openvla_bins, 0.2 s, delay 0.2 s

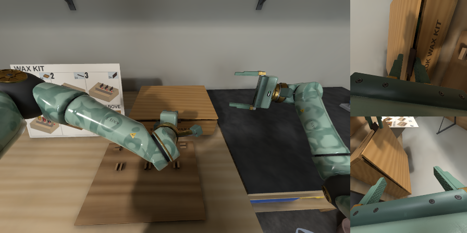R 236 -104 486, -93 -15 34, -1 -90 -43, 110. L -6 12 473, 13 -28 95, -5 96 29, 26. Base. Head 0 42. Camera 436, 0 -74 -67

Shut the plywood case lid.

128 128 128 128 128 128 255 128 132 131 128 128 128 60 128 128 128 128 128
